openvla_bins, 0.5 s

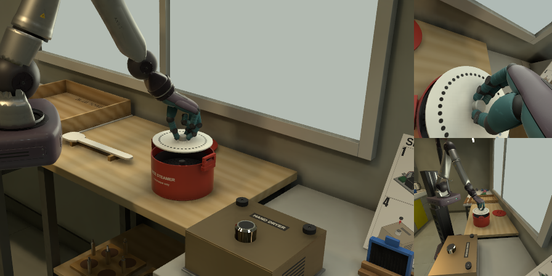R -65 -9 1572, -2 93 37, 94 -10 31, 13, tips 15 30 124, 24 57 126, 6 60 125, -10 43 56, -22 42 51. Base. Camera 735, 2 -93 -37

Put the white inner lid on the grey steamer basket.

128 154 140 130 130 123 0 128 128 128 128 128 128 128 128 128 128 128 128 128 128 128 128 128 128
